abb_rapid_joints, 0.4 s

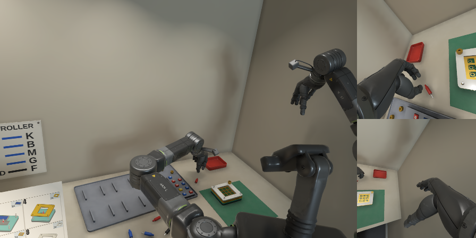R joints 148 8 -78 42 -94 106 -145, 545 -85 1293, 0 0 -100, 100 -1 0, 96, tips 15 -12 123, 21 106 124, 4 106 125, -13 107 122, -28 104 102. L joints 106 48 -91 84 81 -57 19, 652 248 872, 1 0 -100, -94 34 0, 21, tips 15 -29 124, 23 -65 126, 6 -65 125, -10 -40 66, -21 -39 60. Torso joints 162. Base. Camera -459 280 1599, 92 8 -39, 14 -99 10
T_ROB_R: MoveAbsJ [147.9,8.1,-77.7,42.1,-93.9,106.2,-145.2], vmax, fine, tool0;
T_ROB_R: g_MoveTo 96.0;
T_ROB_R: Set_thumb [14.9,-12.0,123.1];
T_ROB_R: Set_index [21.1,105.6,124.2];
T_ROB_R: Set_middle [3.9,106.3,125.3];
T_ROB_R: Set_ring [-12.5,106.7,121.6];
T_ROB_R: Set_little [-28.1,104.4,102.2];
T_ROB_L: MoveAbsJ [106.1,48.3,-90.8,83.7,81.5,-57.4,18.6], vmax, fine, tool0;
T_ROB_L: g_MoveTo 21.4;
T_ROB_L: Set_thumb [14.5,-28.9,123.8];
T_ROB_L: Set_index [23.5,-65.3,125.5];
T_ROB_L: Set_middle [6.3,-65.3,125.1];
T_ROB_L: Set_ring [-9.9,-40.3,66.2];
T_ROB_L: Set_little [-21.5,-38.8,59.8];
Set_torso [162.4];
Set_base [0.0,0.0,0.0];

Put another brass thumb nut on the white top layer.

T_ROB_R: MoveAbsJ [148.1,7.9,-77.7,41.8,-94.0,106.2,-145.4], vmax, fine, tool0;
T_ROB_L: MoveAbsJ [109.6,48.5,-96.0,83.8,63.8,-70.2,59.8], vmax, fine, tool0;
T_ROB_L: Set_thumb [14.6,-28.7,123.9];
T_ROB_L: Set_index [23.3,-65.8,125.6];
T_ROB_L: Set_ring [-9.9,-40.4,66.2];
T_ROB_L: Set_little [-21.6,-38.8,59.5];
